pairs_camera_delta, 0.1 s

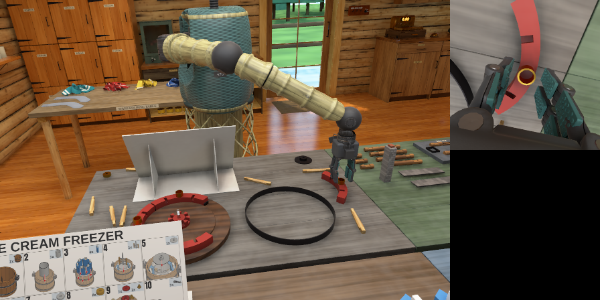R 449 98 1225, 5 90 43, 100 -7 3, 44. Base. Camera 696, -5 -90 -43

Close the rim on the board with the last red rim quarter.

position x=+1 y=+5 z=+3 rotation rx=+0.0 ry=+0.4 rz=+0.2 | base forward=+0 left=+0 turn_left=+0.0
